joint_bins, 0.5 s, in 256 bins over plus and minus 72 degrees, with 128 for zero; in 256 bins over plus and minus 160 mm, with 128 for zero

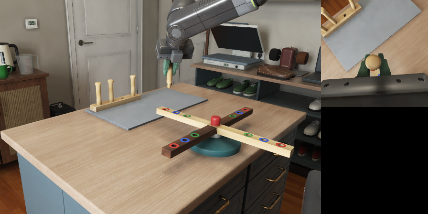R joints -1 31 84 -32 48 -112, 633 -124 194, 36 -39 -85, -75 -66 -1, 18. Torso joints 487. Base. Camera 205 718 397, 45 -83 -33, -87 -49 3

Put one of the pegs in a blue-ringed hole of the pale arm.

116 107 161 118 131 159 0 128 128 128 128
